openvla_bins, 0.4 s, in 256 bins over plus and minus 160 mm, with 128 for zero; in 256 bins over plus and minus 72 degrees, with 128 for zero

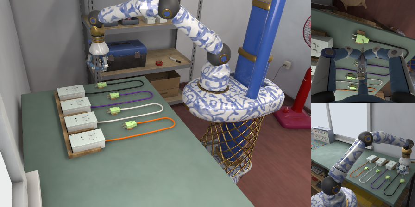R -269 -167 1329, -3 84 55, 99 -6 15, 7, tips 0 -13 131, 9 5 130, -9 5 130. Base. Camera 686, 5 -84 -54

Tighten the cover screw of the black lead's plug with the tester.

128 125 125 128 128 128 0 128 128 128 128 128 128 128 128 128 128 128 128
